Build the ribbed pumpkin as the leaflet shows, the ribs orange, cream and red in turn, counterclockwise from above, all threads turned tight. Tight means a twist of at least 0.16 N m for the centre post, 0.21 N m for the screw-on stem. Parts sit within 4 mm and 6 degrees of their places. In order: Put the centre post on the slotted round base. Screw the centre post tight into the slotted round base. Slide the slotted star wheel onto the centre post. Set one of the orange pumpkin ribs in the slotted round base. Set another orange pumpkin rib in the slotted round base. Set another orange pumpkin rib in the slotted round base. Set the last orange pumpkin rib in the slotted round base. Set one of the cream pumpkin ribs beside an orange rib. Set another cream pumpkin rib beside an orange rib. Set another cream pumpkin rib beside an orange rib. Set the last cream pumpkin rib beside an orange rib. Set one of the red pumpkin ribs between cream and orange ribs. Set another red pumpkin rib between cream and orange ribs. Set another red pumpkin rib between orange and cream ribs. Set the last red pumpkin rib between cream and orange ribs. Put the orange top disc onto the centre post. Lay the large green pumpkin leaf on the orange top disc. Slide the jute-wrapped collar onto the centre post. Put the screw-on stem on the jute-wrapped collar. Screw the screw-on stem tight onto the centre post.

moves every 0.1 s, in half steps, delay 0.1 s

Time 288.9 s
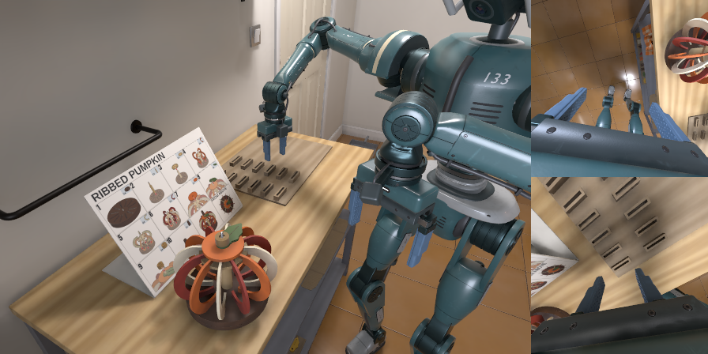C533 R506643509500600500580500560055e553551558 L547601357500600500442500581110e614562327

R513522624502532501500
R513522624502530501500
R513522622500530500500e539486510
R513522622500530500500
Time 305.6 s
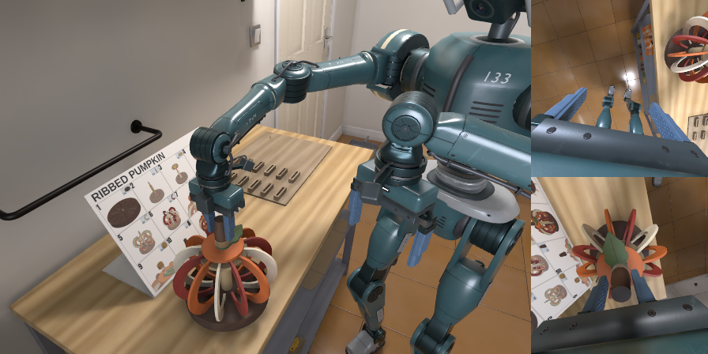C533 R472628394500600500593500463041e513564456 L547601357500600500442500581110e614561327

R500500500500380500500
R500500500498382499500
R500500500498382499500
R500500500497382501500
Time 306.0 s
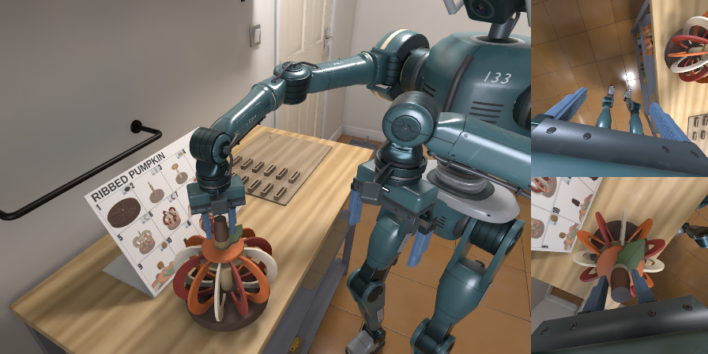C533 R472628394500600500588500548041e514565456 L547601357500600500442500581110e614561327

R501500498497380501500
R500500500500380500500
R500500500500382500500
R500500500498382499500
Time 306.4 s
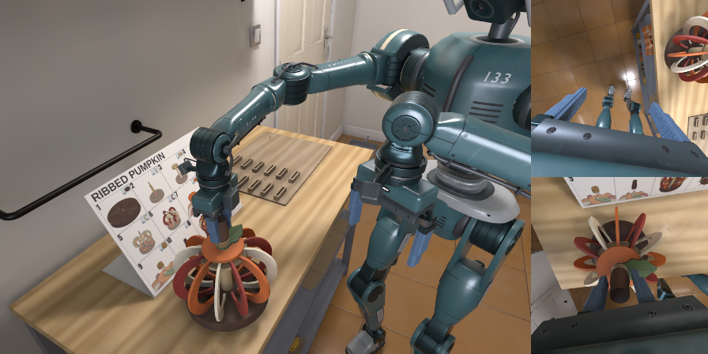C533 R472628394500600500518500598041e514566456 L547601357500600500442500581110e614561327

R500502500497382501500e497496501
R500502500499382502500
R501500498500390500500
R501500498500430500500
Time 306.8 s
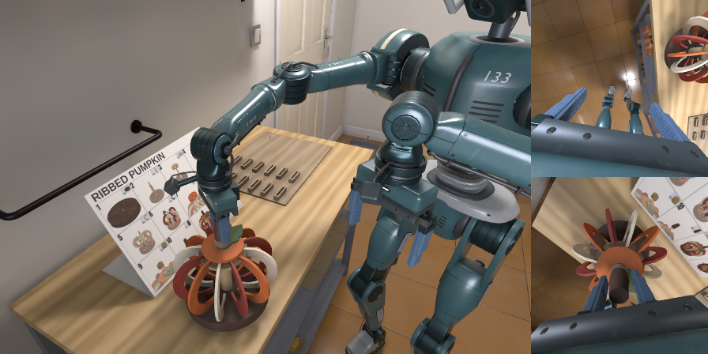C533 R472629394500600500437500578041e514565456 L547601357500600500442500581110e614561327

R500500500500474500500
hold
hold
R500500500500504500460
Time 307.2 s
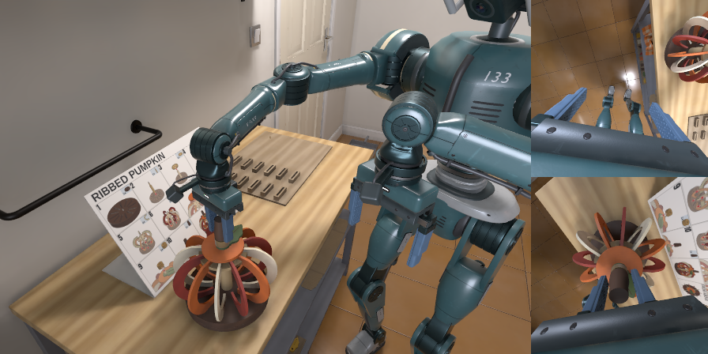C533 R472629394500600500429500570041e514565456 L547601357500600500442500581110e614561327

R500500500500516500500
R500500500500556500500
R500500500500596500500
R500500500500614500500
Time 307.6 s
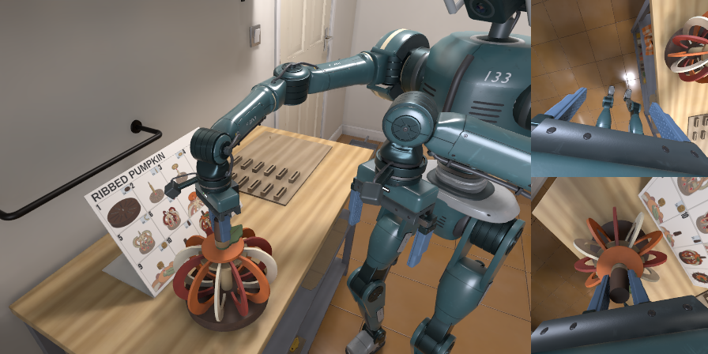C533 R472629394500600500461500592031e514565456 L547601357500600500442500581110e614561327

R500500500501618498500
R500500500503620499500
R500500500502620501500
R500500500502618501500
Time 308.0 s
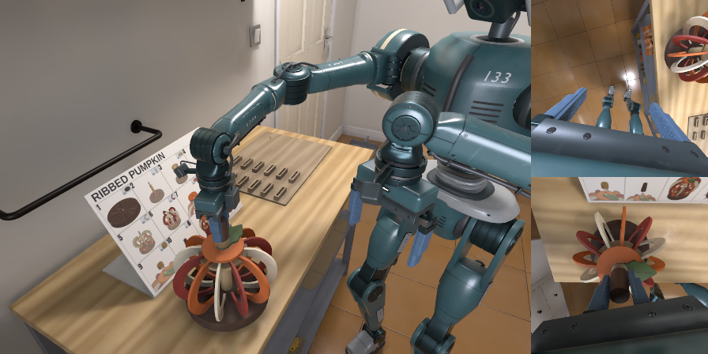C533 R472629394500600500546500589030e514565456 L547601357500600500442500581110e614561327

R498500499503618499500
R500500500501620498500
R500500500501620498500
R498500499503618499500
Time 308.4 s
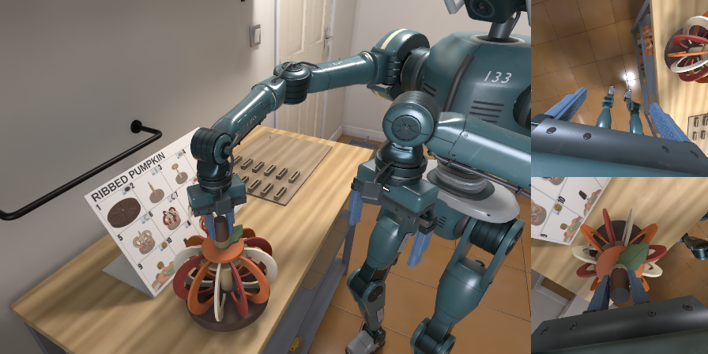C533 R472629394500600500598500520031e514565456 L547601357500600500442500581110e614561327

R498500499503620499500e503492492
R498500499502620501500
R498500499502618501500
R496500499500618500500
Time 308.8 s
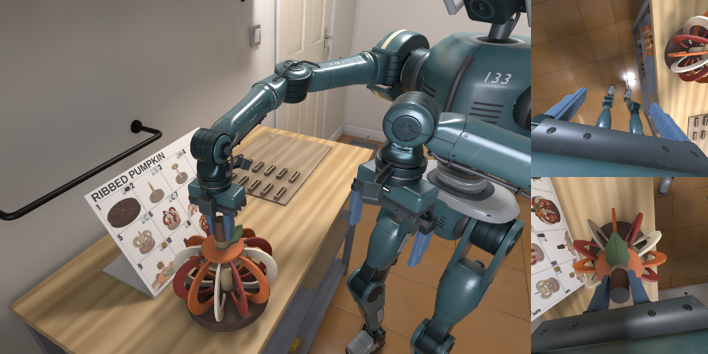C533 R473629394501600500578500438030e514564455 L547601357500600500442500581110e614561327

R496500499502620501500
R496500499502620501500
R497500501502620501500
R497500501502620501500
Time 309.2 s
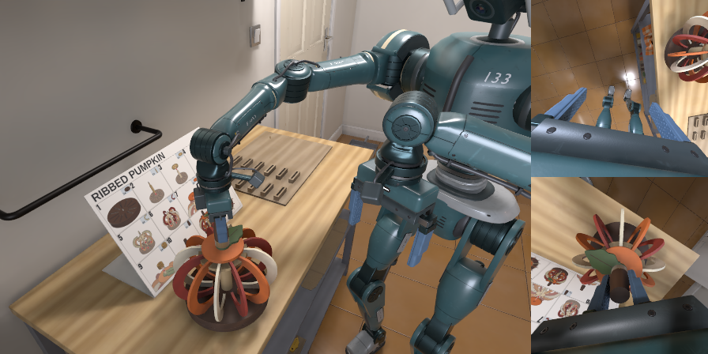C533 R473629394500600499501499400030e514563456 L547601357500600500442500581110e614561327

R497500501504618501500
R497500501504618499500
R497502501503620499500
R497502501503620499500
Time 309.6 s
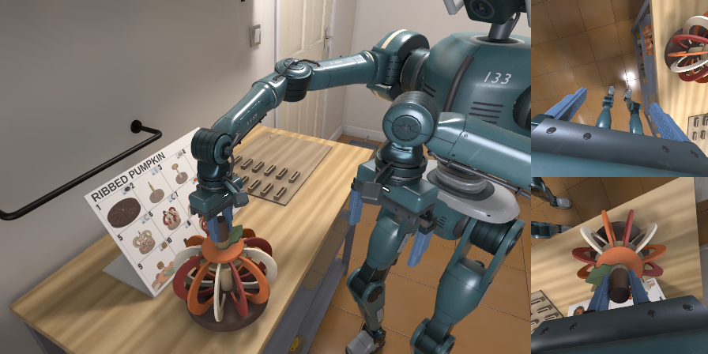C533 R472629394500600500423499436030e514563456 L547601357500600500442500581110e614561327

R497502503503618499500
R499502504503618499500
R499502502503612499500
R499502502501572498500
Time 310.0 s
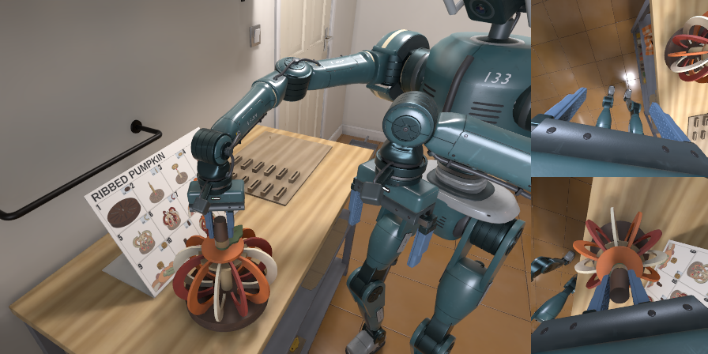C533 R472629394499600500401499516030e514562455 L547601357500600500442500581110e614561327

hold
hold
hold
R499502502501496498511
R499500502501484498500
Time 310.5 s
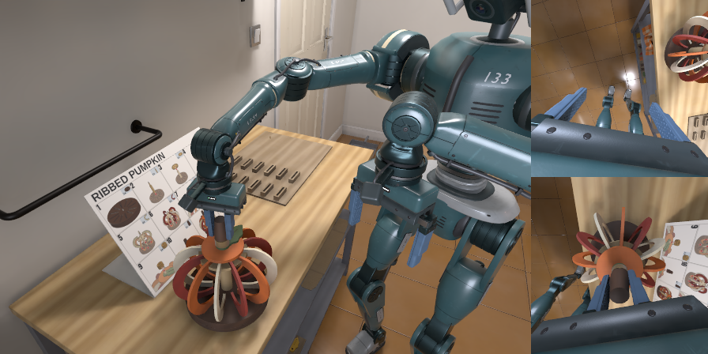C533 R472629394499600500404499527030e514562455 L547601357500600500442500581110e614561327

R499500502498444499500
R501500498498404499500
R501500498498386499500
R501500498499382502500e500498500
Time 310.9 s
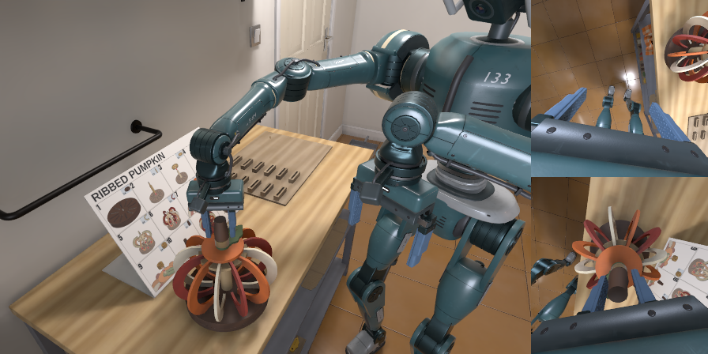C533 R472629394500600500402500478041e514563455 L547601357500600500442500581110e614561327

R500498500499380502500
R500500500498380499500
R500500500498380499500
R500500500497382501500
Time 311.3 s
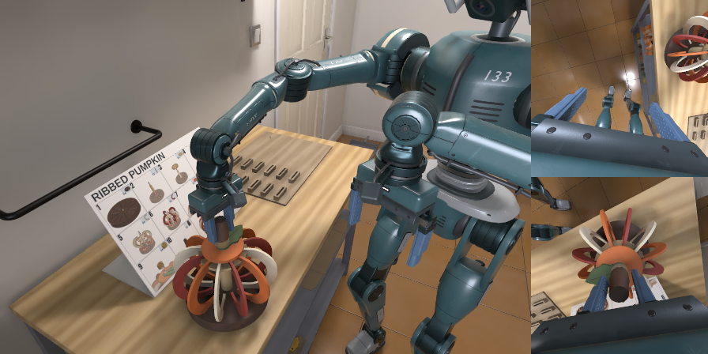C533 R472629394500600500455500410041e514563455 L547601357500600500442500581110e614561327

R500500500499382502500
R500500500500380500500
R501500498500380500500
R501500498498382499500
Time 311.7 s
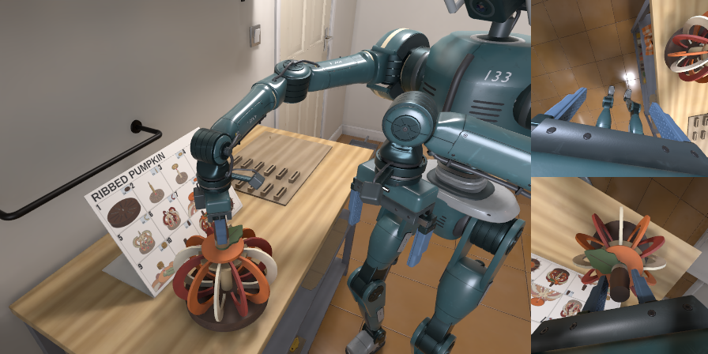C533 R472629394500600501541501409041e514564455 L547601357500600500442500581110e614561327

R500500500498382499500
R499498502497382501500
R500498500497380501500
R501500498498380499500
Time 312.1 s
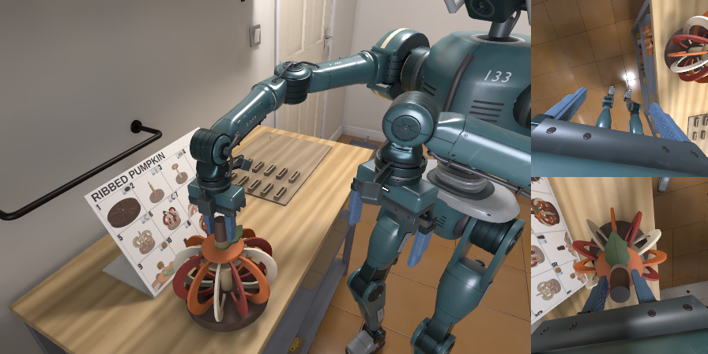C533 R472629394500600500597500474041e514565456 L547601357500600500442500581110e614561327

R500500500500382500500
R500500500499382502500
R500500500498380499500
R500500500498380499500
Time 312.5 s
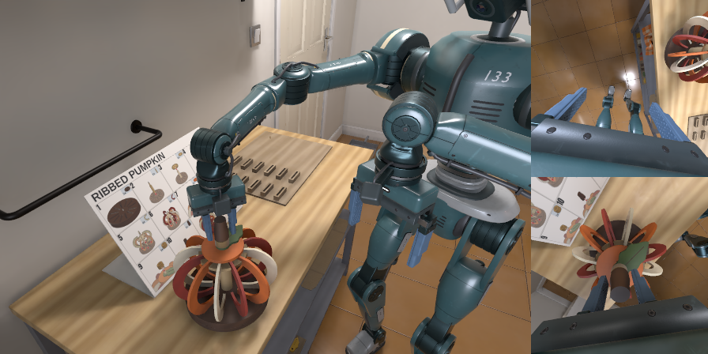C533 R472629394500600500581500558041e514565456 L547601357500600500442500581110e614561327

R500500500500382500500
R500500500499382502500
R501500498498382499500
R500500500498382499500
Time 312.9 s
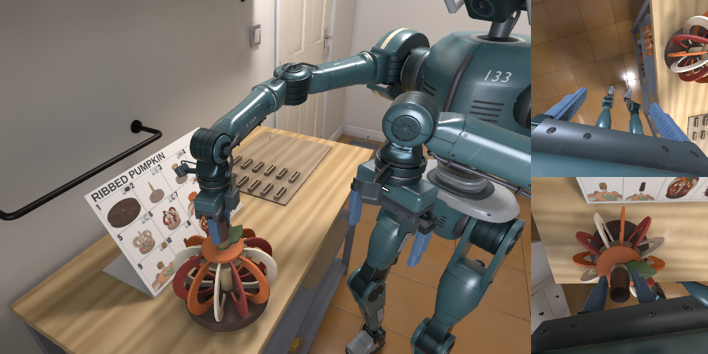C533 R472629394500600500506500600041e514566456 L547601357500600500442500581110e614561327

R500500500500380500500
R500500500499388502500
R501500498498430499500
R500500500500474500500
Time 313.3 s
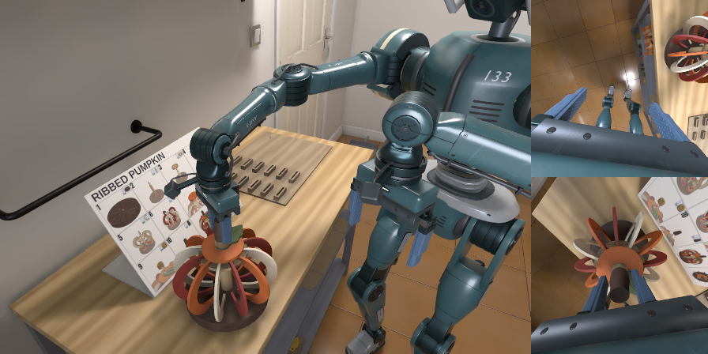C533 R472629394500600500431500573041e514566456 L547601357500600500442500581110e614561327

hold
hold
R500500500500506500460
R500500500500518500500
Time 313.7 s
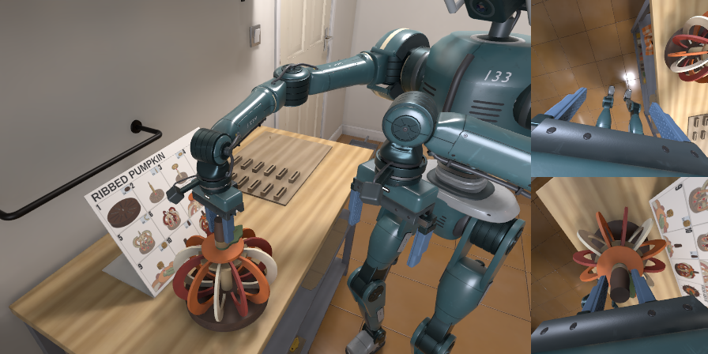C533 R472629394500600501428500570040e514566455 L547601357500600500442500581110e614561327

R500500500500556500500
R500500500500596500500e498490499
R500500500500614500500
R500500500501618498500
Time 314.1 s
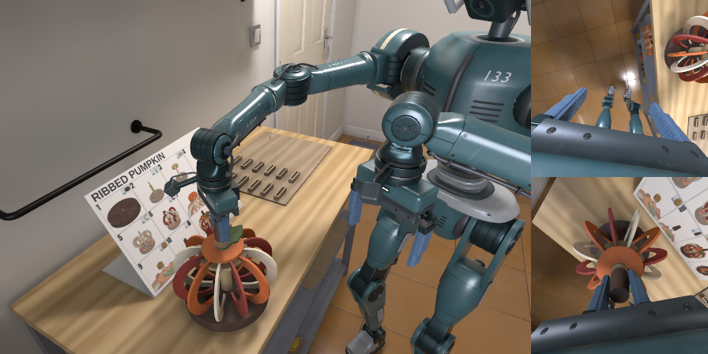C533 R472629394500600500471500596031e514565456 L547601357500600500442500581110e614561327

R500500500501620498500
R501500498503620499500
R501500498502618501500
R501500498502618501500
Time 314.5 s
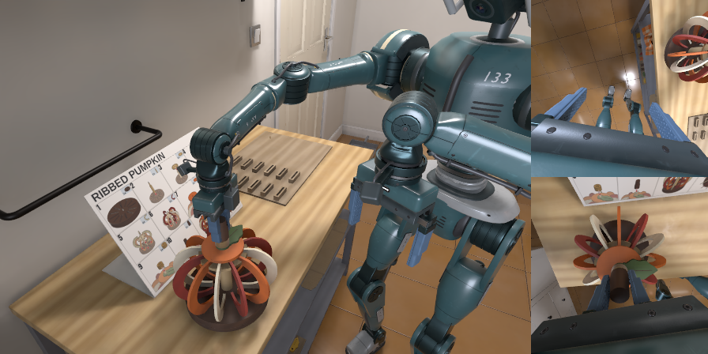C533 R472629394500600500555500583031e514565456 L547601357500600500442500581110e614561327

R501500498503620499500
R501500498501620498500
R501500498500618500500
R498500499502618501500
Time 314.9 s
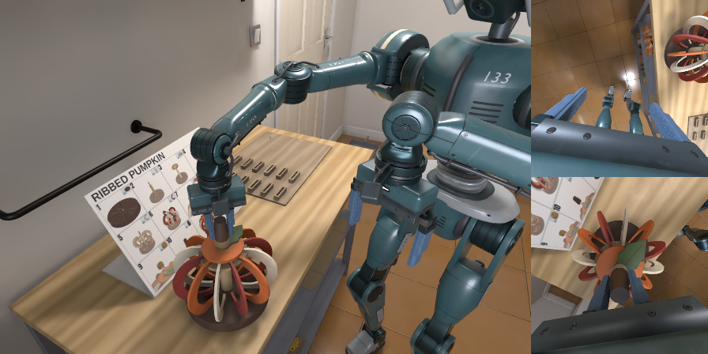C533 R472629394500600500600500510031e514564456 L547601357500600500442500581110e614561327

R498500499503620499500
R499500497501620498500
R498500499500620500500
R498500499500620500500
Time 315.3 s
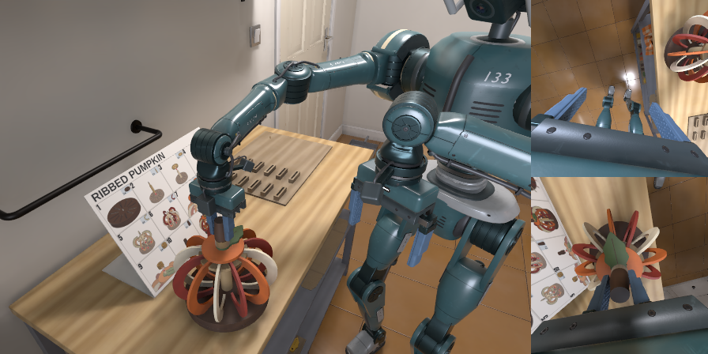C533 R473629394500600500571500429031e514564455 L547601357500600500442500581110e614561327

R498500499502620501500
R498500499502620501500
R497500501503618499500
R497500501503618499500
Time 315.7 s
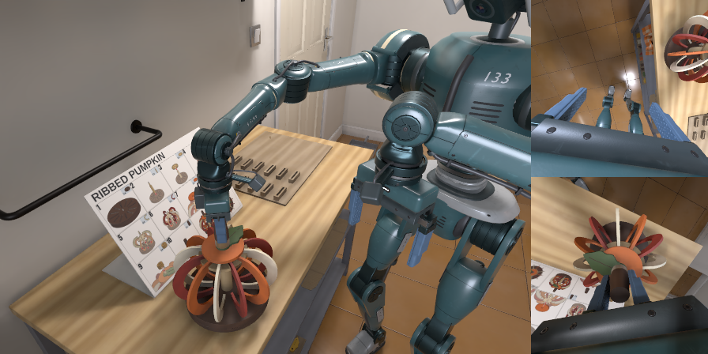C533 R473629394500600500490500401031e514564455 L547601357500600500442500581110e614561327

R497500501502620501500
R497500501502620501500
R497500501503620499500e502490494
R497500501503620499500
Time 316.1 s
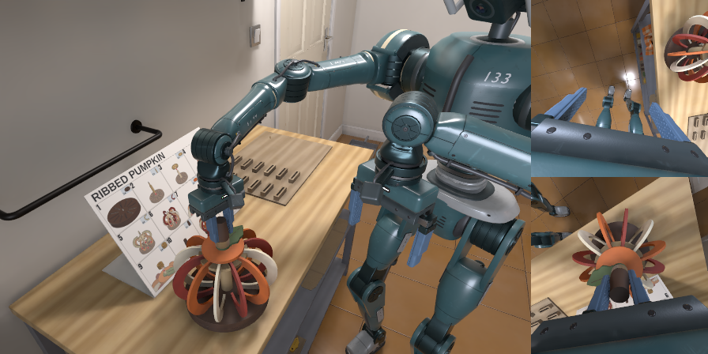C533 R473629393500600499417500445031e514563455 L547601357500600500442500581110e614561327

R499500502503620499500
R499500504503610499500
R499500502503570499500
hold
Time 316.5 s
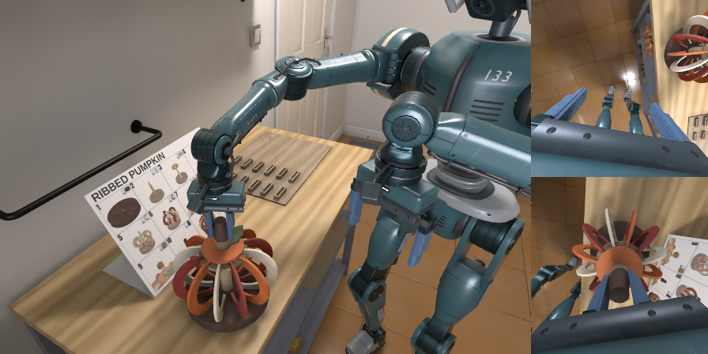C533 R472629393499600500403499523031e514562455 L547601357500600500442500581110e614561327

hold
hold
R499500502500496500510
R499500502500484500500
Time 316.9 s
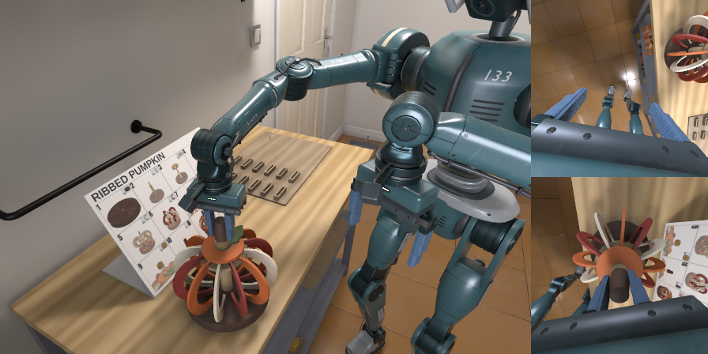C533 R472629393500600500404499527032e514562455 L547601357500600500442500581110e614561327

R500500500501444498500
R500500500500404500500
R501500498498386499500
R500500500498382499500
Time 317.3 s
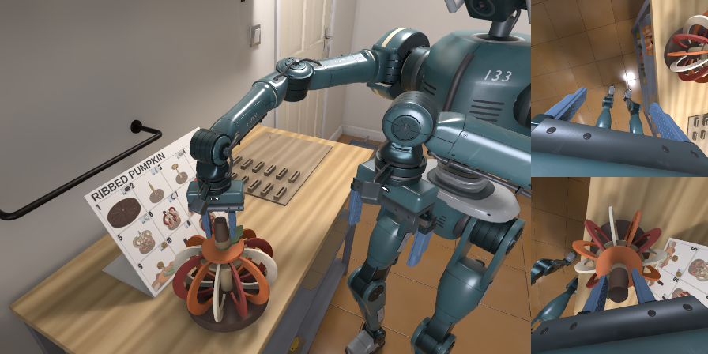C533 R472629394500600500402500478041e514562455 L547601357500600500442500581110e614561327

R502500501498382499500
R500500500497382501500
R500500500499380502500
R501500498500380500500
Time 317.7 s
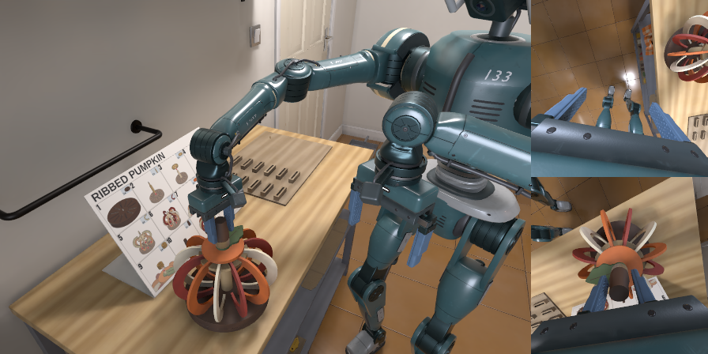C533 R472629394500600500455500411041e514563455 L547601357500600500442500581110e614561327

R501500498498380499500
R500500500498382499500
R499500502497382501500
R500500500497380501500
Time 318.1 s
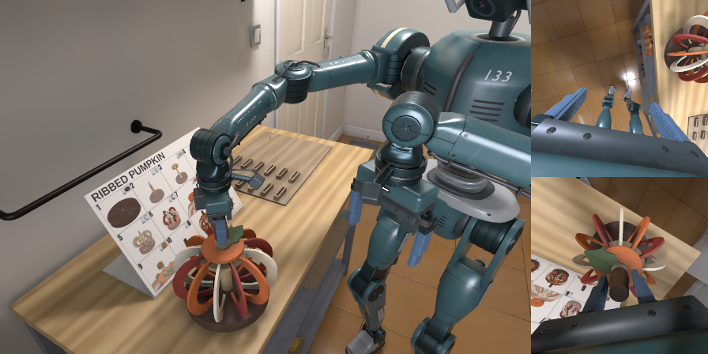C533 R472629394500600500540500408041e514564455 L547601357500600500442500581110e614561327

R498500499499380502500
R501500498500382500500
R501500498498382499500
R500500500498382499500
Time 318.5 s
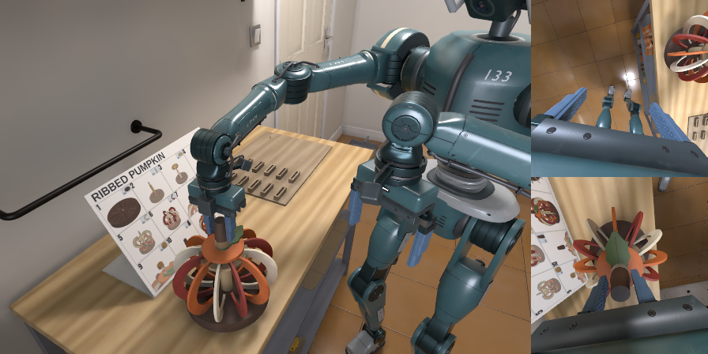C533 R472629393500600500596500473041e514565455 L547601357500600500442500581110e614561327

R499500502497380501500
R500500500499380502500
R500500500500382500500
R501500498500382500500
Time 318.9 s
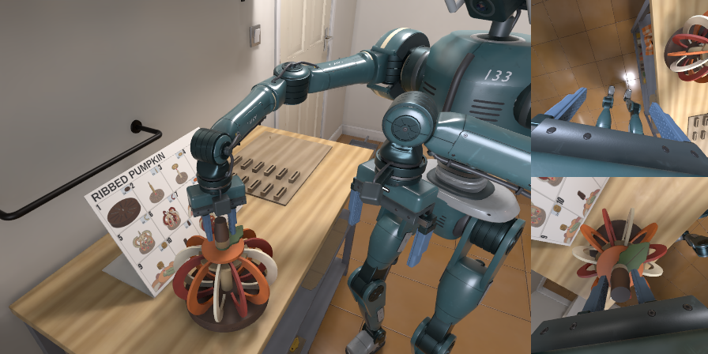C533 R472629394499600500581500558041e514565455 L547601357500600500442500581110e614561327

R500500500498382499500
R500500500498380499500
R500500500500380500500
R501498498499382502500
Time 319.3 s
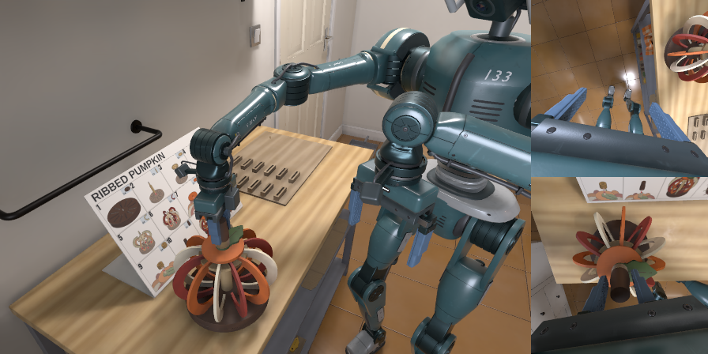C533 R472629394500600500507500600041e514566455 L547601357500600500442500581110e614561327

R500498500497382501500
R500500500498390499500
R500500500500430500500
R501500498500474500500
